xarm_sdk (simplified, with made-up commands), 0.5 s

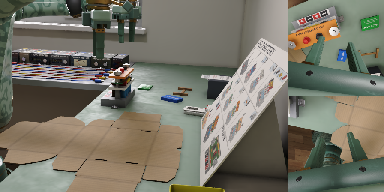R 411 -155 205, 0 0 -100, 0 -100 0, 44. L 564 117 215, 0 -1 -100, 85 53 -1, 44. Base. Camera 240 -1140 352, 29 92 -26, 96 -29 3
right.set_servo_cartesian([411.0, -155.4, 205.2, 180.0, 0.0, 0.0])
right.set_gripper_position(338)
left.set_servo_cartesian([563.5, 116.6, 215.0, -179.6, 0.3, 122.2])
left.set_gripper_position(341)
base.move(0.0, 0.0, 0.0)

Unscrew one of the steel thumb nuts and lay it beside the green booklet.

right.set_servo_cartesian([410.9, -155.2, 205.2, 180.0, 0.1, 0.0])
left.set_servo_cartesian([563.7, 116.7, 214.4, -179.7, 0.7, 100.3])
base.move(0.0, 0.1, 0.0)
